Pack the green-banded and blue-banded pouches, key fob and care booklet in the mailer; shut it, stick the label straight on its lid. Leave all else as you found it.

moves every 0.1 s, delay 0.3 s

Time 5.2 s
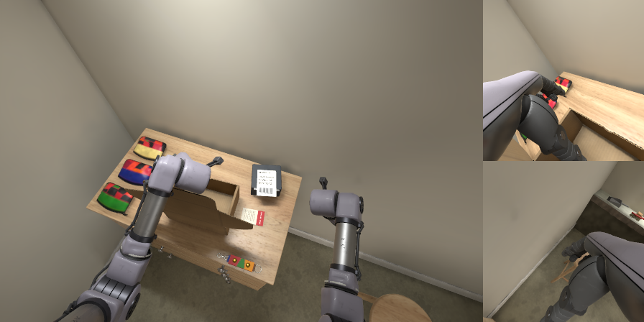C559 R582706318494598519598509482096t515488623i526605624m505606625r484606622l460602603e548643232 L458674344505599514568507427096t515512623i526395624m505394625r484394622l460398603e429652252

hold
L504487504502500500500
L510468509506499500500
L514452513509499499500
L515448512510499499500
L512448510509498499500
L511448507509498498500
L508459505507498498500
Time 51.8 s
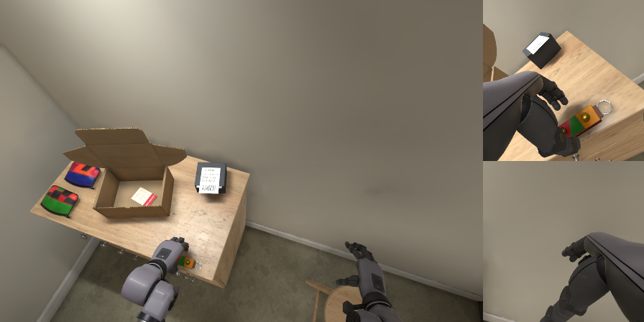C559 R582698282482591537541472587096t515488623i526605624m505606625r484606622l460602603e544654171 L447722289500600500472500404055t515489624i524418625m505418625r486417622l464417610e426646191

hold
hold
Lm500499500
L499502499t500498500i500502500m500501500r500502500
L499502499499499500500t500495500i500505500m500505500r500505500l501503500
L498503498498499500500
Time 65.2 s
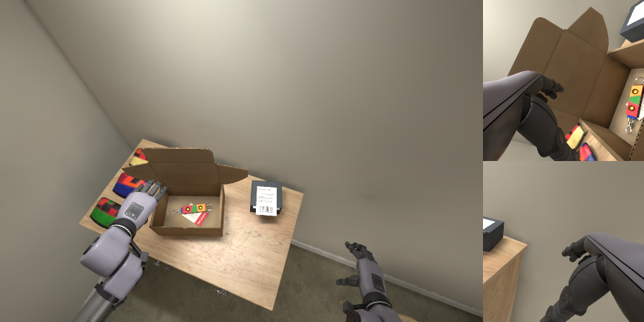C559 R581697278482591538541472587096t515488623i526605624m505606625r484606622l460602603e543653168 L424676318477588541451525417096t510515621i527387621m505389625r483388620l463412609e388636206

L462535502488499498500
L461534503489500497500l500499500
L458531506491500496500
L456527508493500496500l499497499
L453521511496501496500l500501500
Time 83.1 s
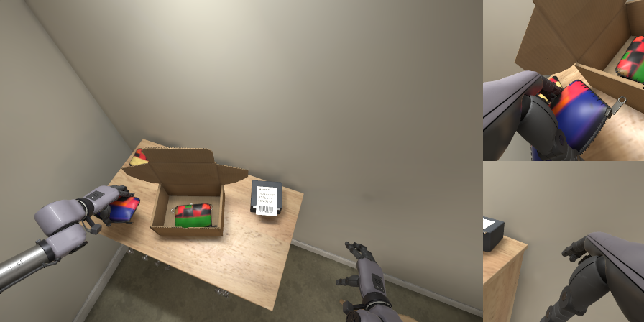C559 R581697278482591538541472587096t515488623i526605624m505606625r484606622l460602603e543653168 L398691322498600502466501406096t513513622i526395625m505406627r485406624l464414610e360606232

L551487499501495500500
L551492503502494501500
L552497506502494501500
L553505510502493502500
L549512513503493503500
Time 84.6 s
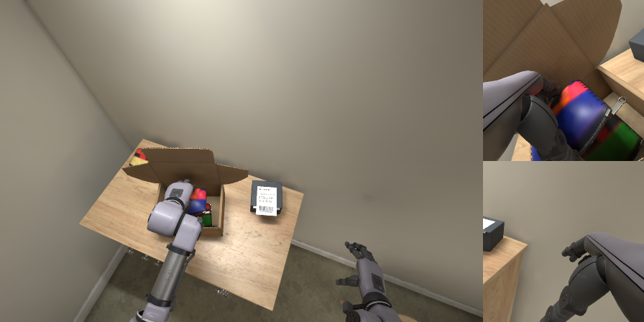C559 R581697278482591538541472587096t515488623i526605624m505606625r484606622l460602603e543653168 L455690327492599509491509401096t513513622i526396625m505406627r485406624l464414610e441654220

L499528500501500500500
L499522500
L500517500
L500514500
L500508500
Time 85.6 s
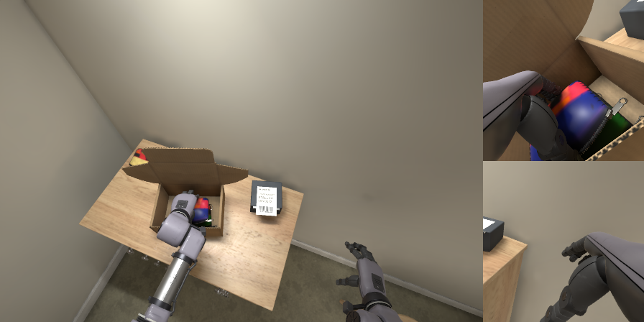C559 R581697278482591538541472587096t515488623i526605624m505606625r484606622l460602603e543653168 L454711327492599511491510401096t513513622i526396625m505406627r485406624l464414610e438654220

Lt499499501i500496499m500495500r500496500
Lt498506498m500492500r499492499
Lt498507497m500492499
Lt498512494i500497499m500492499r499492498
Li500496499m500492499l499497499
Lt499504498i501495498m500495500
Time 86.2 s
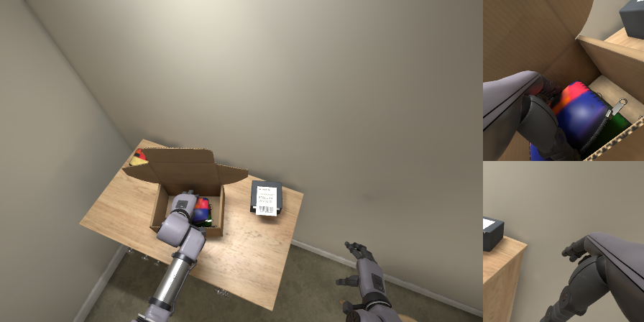C559 R581697278482591538541472587096t515488623i526605624m505606625r484606622l460602603e543653168 L454711327492599511491510401096t511517621i526394624m505400627r485401623l464413610e438654220

Lm500497500
Lt500498501m500497500
Lt500498501r500499500l499497499
Lt500497501m500498500r500498500
Lt500496502r500496499
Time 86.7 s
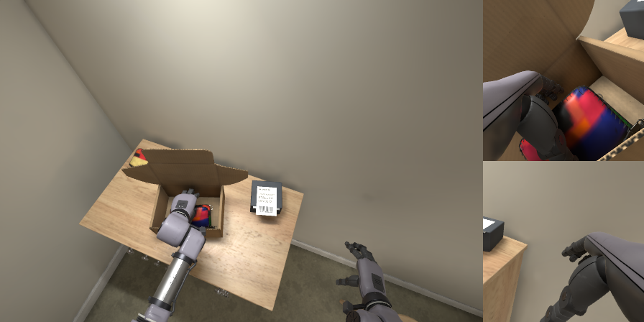C559 R581697278482591538541472587096t515488623i526605624m505606625r484606622l460602603e543653168 L454711327492599511491510401096t510525617i526389622m505392626r484395622l463412609e438654220

Lt500495502i500499499m500499499r500495499
L500498500t501495502r500495499
L500488500t501496502r500497499
L501476500t501494503
L501467500t500496502i500497499
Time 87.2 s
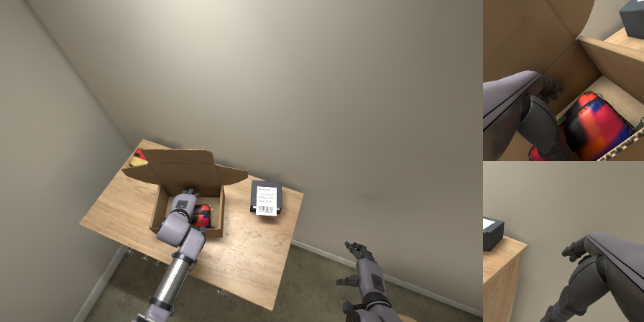C559 R581697278482591538541472587096t515488623i526605624m505606625r484606622l460602603e543653168 L454711327492599511491510401096t510520620i527389622m505389626r484391621l463409608e438654220

L500463500t500499500
L500459501499501500500
L500462501t500502499i500498499
L500475501t500501500
Lt500499501
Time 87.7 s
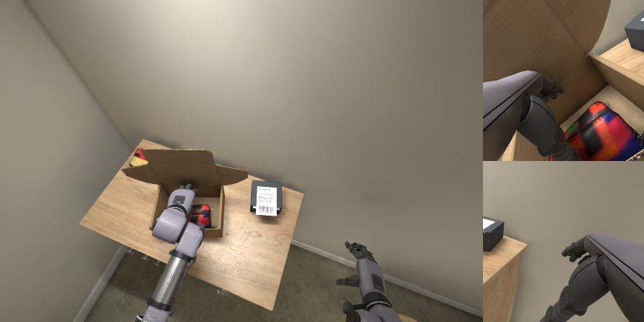C559 R581697278482591538541472587096t515488623i526605624m505606625r484606622l460602603e543653168 L454699327492599511491510401096t511514622i526389622m505389625r483388620l463409608e439654219

L500499499t500499500i500498499
Lt500501500
B500500501
Lt500501500 B501504509
B502512523
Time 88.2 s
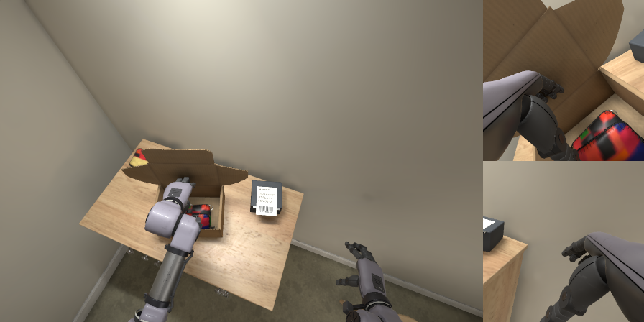C559 R581697278482591538541472587096t515488623i526605624m505606625r484606622l460602603e543653168 L454688327492599510490509401096t511514622i526389622m505389625r483388620l463409608e440654220

B504522540
B505530554
B506535564
B506539571
B506541573
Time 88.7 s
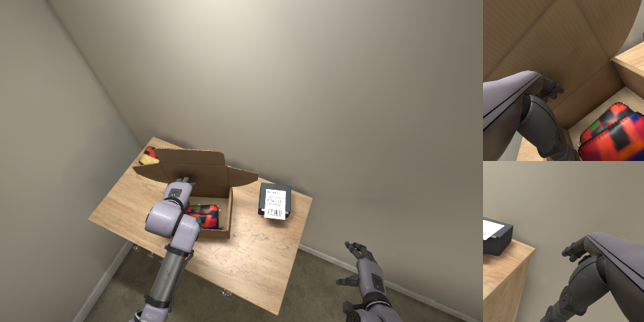C559 R573698285481591537538472588096t515488623i526605624m505606625r484606622l460602603e537654175 L444690329492599510494509401096t511516621i526389622m505389625r483388620l463409608e431656222

B505538569
B505534563
B504528552
B503520537
B502511520
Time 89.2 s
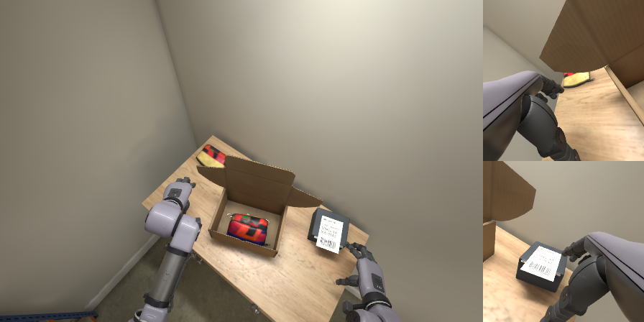C558 R571697285480591537537472589096t515488623i526605624m505606625r484606622l460602603e537653175 L442689327492599510495509401096t511516621i526389622m505389625r483388620l463409608e431655219

hold
hold
hold
hold
hold
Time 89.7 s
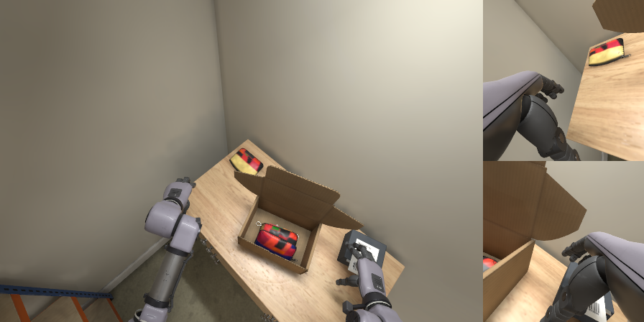C559 R585701277482591537541472587096t515488623i526605624m505606625r484606622l460602603e546656167 L458692326492599510490509401096t511516621i526389622m505389625r483388620l463409608e443658219

R493481497501500505500t500503501i500497501m500497500r500497500l501498501 L507501498502508501500t504494503i499508503m500509501r501509502l501503501
R486462495501501510500t500507501i499493501m500493500r501493500l501495503 L514501495503515501500t504490503i499512503m500512500r501513502l501506501
R486452497501500512500t500510501i499491501m500490500r501490500l502493503 L517502493504518501500t503488502i499513502m500514500r501514501l502509501
R489452503502500513500t500511500i499490500m500489500r501490500l501494503 L517501494505519501500t501488501i499510500m500511500r501512500l502510500
R493451509502499513500t500510500i499490500m500489500r501490500l501494503 L517501495505519501500t500489500m500510500r501511500l501504500
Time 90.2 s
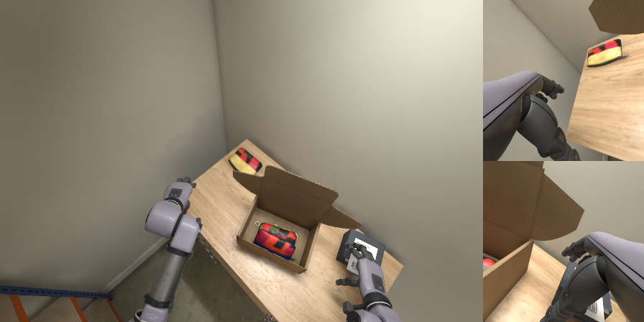C559 R583695277478590538542473587096t515489623i526604625m505605625r484604622l461601604e546656165 L459692326492599512483511402096t513512623i526394624m505393625r484393621l463411609e444658217

R495453514502498513500t500510500i499490500m500489500r501489500l501494503 L516502494504519501500t500489500i499506499m500510500r501511500l501504500
R497454520503498513500t500511500i499490500m500489500r501489500l502492502 L516502495504519501500t500489500i499508500m500511500r501510500
R498456524503498513500t500511500i499490500m500489500r501489500l502491501 L516501495504519501500t500489500i499510500m500511500r501510500
R497459528503497513500t500501500i500501500m500499500r500495500l502493500 L516501495504518501500t500490500i499511500m500510500r500505500
R497462531503496513500t500509500i500496500m500498500r500495500l501493499 L516502495504518501500t500496500i500505500m500505500r500505500
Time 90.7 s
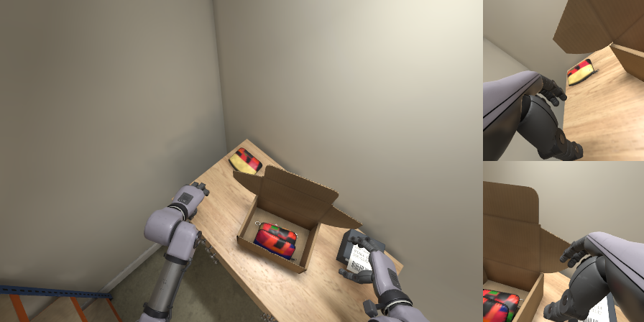C559 R577670281458581541547481586067t515506624i524587626m505588625r486588622l463590609e555656169 L468693323495597522451517415068t515494624i524410625m505412625r486413622l465421610e444658213

R495465535503496513500t500499500i500498500m500498500r500499500l499503499 L516502494504519501500t500497500i500505500m500504500r500504500
R493469538503496513500t500503500m500495500r500497500l500501500 L516502494504519501500t500498500i500502500m500501500
R490473541503495513500m500499500r500498500l500498500 L516502495504519501500t501488498i499507499m500503499
R489478538502495511500t501515498i499493499m500497499l501494500 L516501495503519501500t500499500i500502500m500501500
R492486525501497507500t500501500i500498500m500498500l500499500 L516501495503519501500
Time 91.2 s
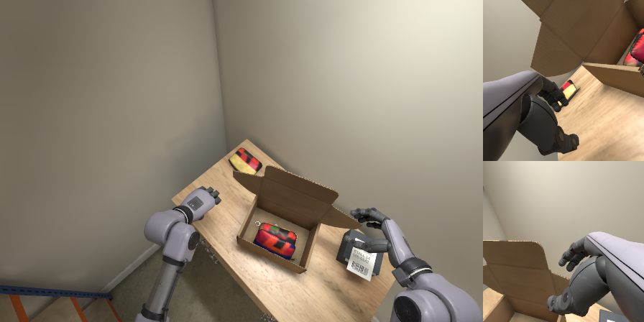C559 R575649297438567542546487588051t515514624i523580626m505580625r486579622l465582609e565656189 L477694320502595531425521438046t515484624i523422626m505423625r486422622l466423610e443658213

R497495510t500501500i500498500m500499500l500499500 L515502495503519501500m500499501
Rt499495500m500499500l500499500 L516503494503519501500i500499500
Rt500498500 L516502494504519501500
L516501495504518501500
L516501495504518501500
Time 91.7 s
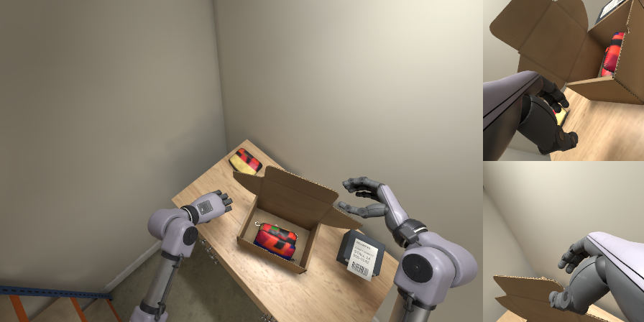C559 R571642310428557539542491590043t515519624i523576626m505577625r487577622l465579609e564655202 L485694318509593535409522465042t515482624i523424625m505424625r487423622l466423610e442658216

L516501496504519501500
L516502496504519501500
L516502495504519501500
L516502495503519501500
L516501495503519501500
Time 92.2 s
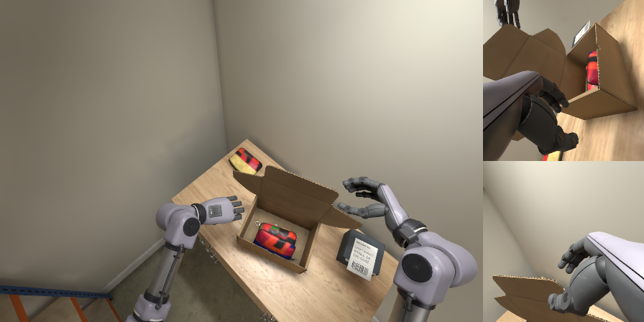C559 R571642310428557539542491590044t515517624i523576626m505576625r487577622l466577609e564655202 L495695315520590538402521502043t515482624i523424625m505423626r487423622l466423610e444658223

L516501496504519501500
L516501495504519501500
L516501496504518501500
L510501498502511501500
hold
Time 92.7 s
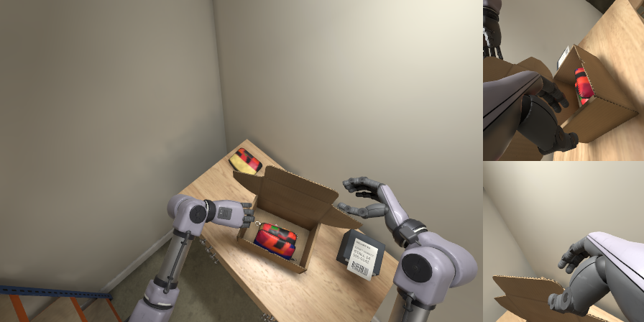C559 R571642310428557539542491590044t515517624i523576626m505576625r487577622l466577609e564655202 L503696312530589536407518533043t515482624i523424625m505423626r487423622l466423610e448658229

hold
hold
R493505503501501500500t500501500i500498499m500499500r500498500l500498500 L499508500t500498500i500502500m500502500r500502500
R486510507t500505500i499494499m500496500r500495500l501495500 L498516500t500495500i500505500m500506500r500505500l501504500
R482513509i500495500r500495500 L497521500r500505500
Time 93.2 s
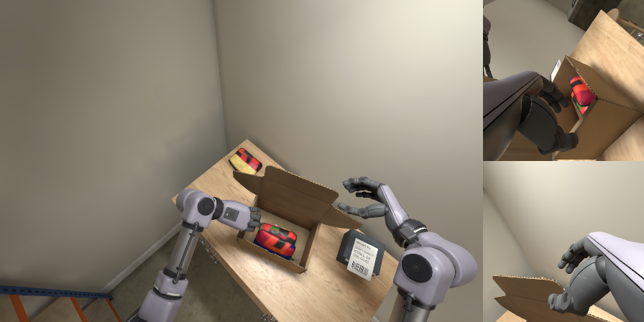C559 R571642310428557539542491590044t515517624i523576626m505576625r487577622l466577609e564655202 L507696311535588533414515549043t515482624i523424625m505423626r487423622l466423610e452658233

R483513509m500496500r500495500l501495500 L500520500t500496500i500505500m500506500r500506500
R484513509t500503500i500497500m500496500r500495500l501495500 L501520500t500496500i500505500m500506500r500506500l501504500
R485512508t500503500i500496500m500496500r500495500l501495500 L500518500t500496500i500505500m500506500r500506500l501504500
R490507506t500503500i500495500m500496500r500495500l501495500 L499512500t500496500i500505500m500506500r500506500l501504500
R496503502t500504500m500496500r500495500l501495500 Lt500496500i500505500m500506500r501506500l501505500
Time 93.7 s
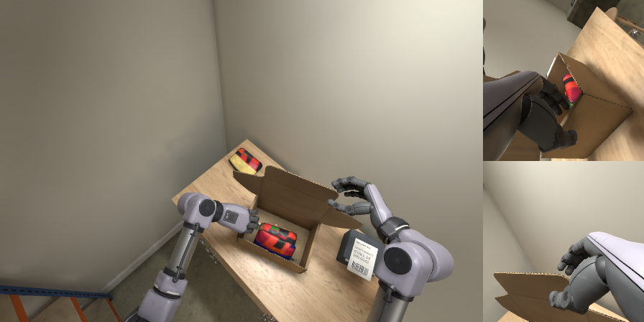C559 R565646313428557540543490590036t515521624i523571625m505572625r487572622l467572609e554656205 L507704311535588533414516549033t515478624i523429625m505430626r487429622l466426610e451658233

Rt500504500i500496500m500496500r500495500l501495500 Lt500496500i500505500m500506500r501506500l501505500
Rt500504500i500495500m500496500r500495500l501495500 Lt500496500i500505500m500506500r501506500l501505500
Rt500504500m500496500r500495500l501495500 Lt500495500i500505500m500506500r501506500l501506500
Rt500504500i500495500m500496500r500494500l501495500 Lt500495500i499505500m500506500r501506500l501506500
Rt499504500i500495500m500496500r500494500l501495500 Lt500495500i499505500r501506500l501506500
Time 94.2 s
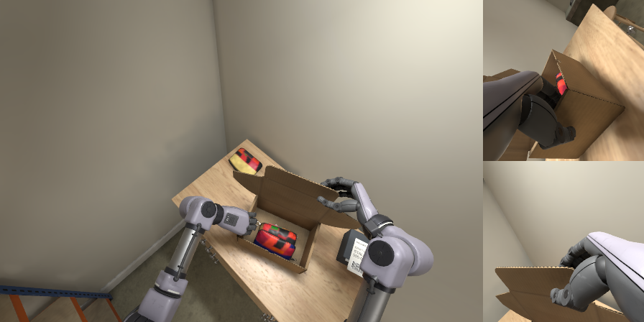C559 R560650315428557540543490590025t515526624i522565625m505566625r488564622l468564609e547656207 L507709311535588533414515549019t515472624i522437625m505439626r488438622l468433610e450658234

Rt499504500i500495500m500496500r501494500l501495500 Lt500495500i499506500m500500499r500501499l501506500
Rt500504500i500495500m500496500r501494500l501495500 Lt500500499i499506500l501506500
Rt500504500i500495500m500496500l501496500 Lt500496499i500502499m500504499r500503499l501507500
Rt500505500i499495500m500496500 Lt501488496i500505497m500507498r500503499l501506499
Rt500505500i500495500m500496500 Lt502480494i499508496m500508498
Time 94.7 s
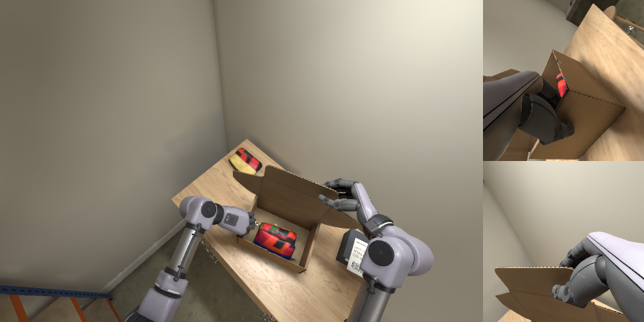C559 R560650315428557540543490590012t515532624i521558625m505560625r489555622l470557609e547656207 L507709311535588533414515549007t515467625i521444626m505444626r488444623l470442610e450658234

Rt500505500m500495500l500499500 Lt503478492i499509496m500507497r500504499
Rt500499500i500499499m500495500
R500500500t501507498i500494498m500500499r500496500l501497500 Li499510496l500501500
Rt502515494i499491496m500499498l501496500 Lm500508496r500505498
R500500500501500500500t503523491i499487495m500498498
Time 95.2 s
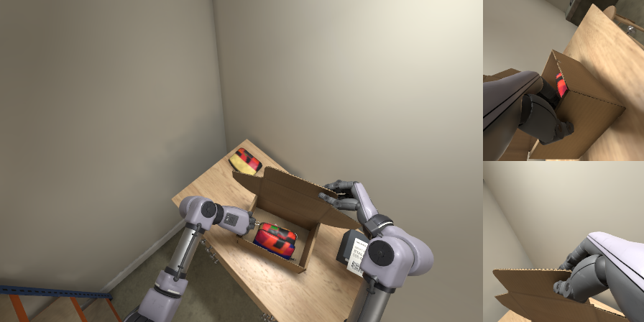C559 R560649315428557540543490590001t515537625i521553626m505553625r489551622l471552609e547656207 L507709311535588533414515549004t515465624i521446625m505446626r489445622l471449609e450658234

R499500498507500497500t504532485i499482492m500494497r501493497
R499500496514500493500t504532484i498481491l500498499
R498501495518500492500i498479490m500494497r501492496l500497499
R498501495518500492500l500498499
R498501494518500492500i498477489r500495497
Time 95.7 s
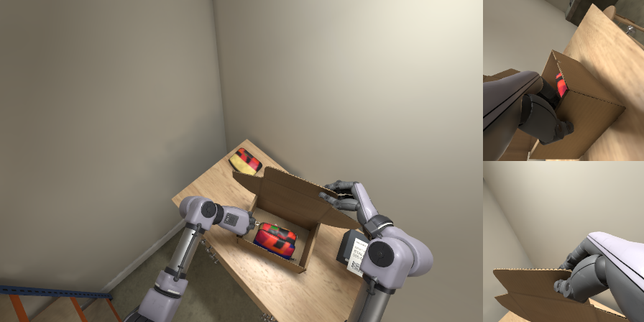C559 R560649315429557542543486589000t515539624i521552626m505552624r489550623l472549610e547656206 L507709311535588533414515549004t515465624i521446625m505446626r489445622l471449609e450658234

R498502494518500491500r500496498
R498502494518501491500
R498502494518500492500
R498503494518500492500
R498504494518500491500
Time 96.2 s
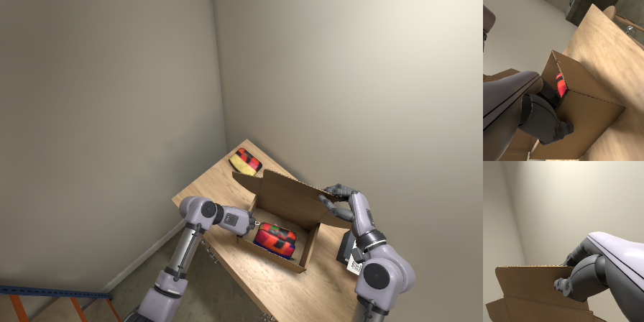C559 R559650313438550560537452579000t516540624i521554626m505551624r489546621l472546608e545658195 L507709311535588533414515549004t515465624i521446625m505446626r489445622l471449609e450658234

R496505493519500491500i498475488r500499500 Lr500504498l499501500
R496505492519500491500 Ll499501500
R496507492519500492500 Li499509496m500509495l499501500
R497508492519500492500 Ll499501500
R497510492519500491500t501530485 Lr500503499l499501500
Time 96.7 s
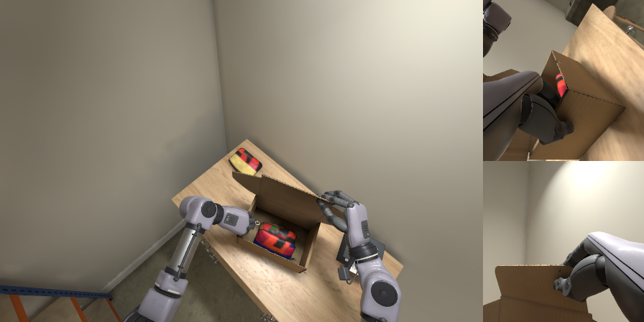C559 R558651310444538574528425560000t517540624i521554626m505550623r489545621l472546608e550658185 L507709311535588533414515549004t515465624i521446625m505446626r489445622l471449609e450658234

R497513493519500491500 Ll499501500
R499517497519499492500 Ll498502500
R502521503519499492500 Lt503480493l498501500
R505527510519500491500m500494497r500495497 Ll498501500
R508531514518500491500 Ll498501500
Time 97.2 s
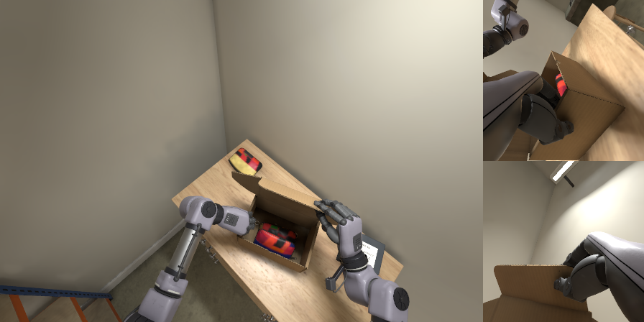C559 R556655306449521584515407532000t516541624i521554626m505551624r489547622l472546608e560657182 L507709311535588533414515549004t515465624i521446625m505446626r489445622l471449610e450658234

R508531516514499493500 Ll498501499
R508529515510499495500i498479490r501489495l501494498 Ll498501499
R506524510507499497500 Ll498501500
R502513501501499499500i499483492r501487494l503489497 Ll498500500
R497502490494498502500 Ll498501500
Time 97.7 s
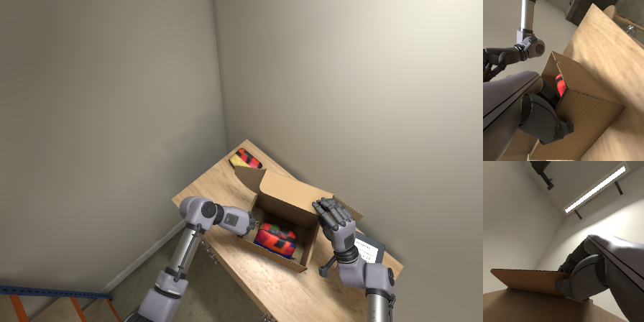C558 R554664316451500587500400500000t514539624i521551626m505553624r489553624l471553611e561653207 L502707315534588534414515549004t515465624i521445625m505446626r489445622l471449610e446657237

R492493478489498505500 Ll498502500
R489485473487498507500 Ll498501500
R489482473487498508500 Ll498501500
R493488482 Li499509497m500510495l497501500
Ll497501500
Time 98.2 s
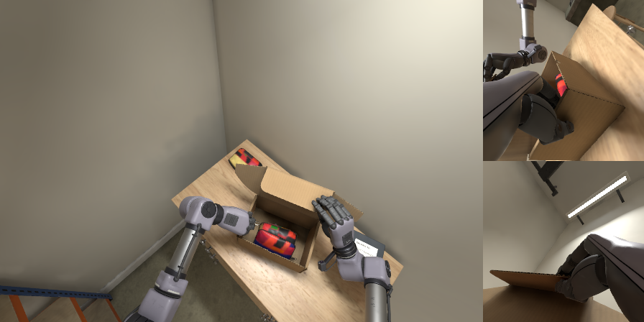C559 R559666313452499588497400497000t513538624i521550625m505552624r489554624l471554611e566654206 L507709311535588533414515549004t515465624i521445625m505446626r489445622l471449609e450658233

R500500498499499502500 Ll497501500
Rt504531484i498482491m500495497r501492496l502495498 Ll497502499
Ll497502500
R500500500500500500500 Ll497501500
Rt504531485l502495498 Ll497501500
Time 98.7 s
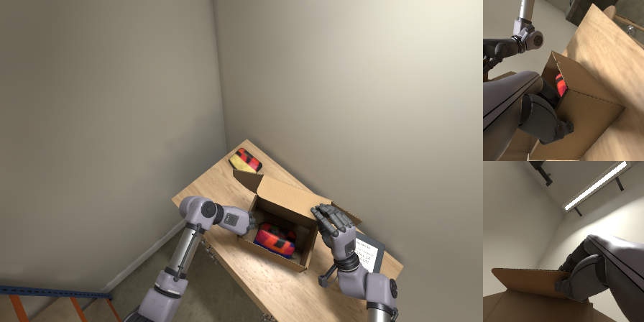C559 R556661306451505587503400508000t514539624i521551626m505551624r489550623l471549610e563657191 L507709311535588533414515549004t515465624i521445625m505446626r489445622l471449610e450658234

R500501499t504530485i498480491l502495498 Ll497501500
Rl502495498 Ll497501500
Rt503526489i499483493m500495498r501493497l502496499 Lt502483494i499508497m500509495l497501500
Rt501511496i499493497m500498499r500497499l501498499 Lt501493498i500503499m500504498r500501500l499500500
Rt499500500i500500499m500501500r500501500l500501500 Lt500501500i500499500m500499500r500499500
